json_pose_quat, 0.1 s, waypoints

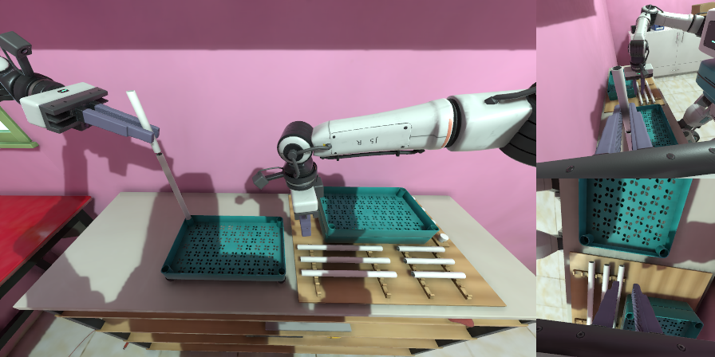R 446 -100 109, 0 -19 -98, 100 -1 0, 24. L 517 257 347, -1 -91 -42, -100 1 1, 13. Base. Head 0 40. Camera 155 0 519, 77 0 -64, 0 -100 0
{"right": {"position": [0.446, -0.100, 0.109], "rotation": [0.068, 0.707, 0.701, -0.066], "gripper": 0.024}, "left": {"position": [0.517, 0.257, 0.347], "rotation": [0.386, 0.593, -0.597, 0.379], "gripper": 0.013}, "base": [0.000, 0.000, 0.000], "head": [0.001, 0.691]}

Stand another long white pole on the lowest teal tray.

{"right": {"position": [0.437, -0.137, 0.099], "rotation": [0.126, 0.699, 0.693, -0.124]}, "left": {"position": [0.516, 0.257, 0.347], "rotation": [0.385, 0.594, -0.596, 0.380], "gripper": 0.000}, "base": [0.000, 0.000, -0.001]}
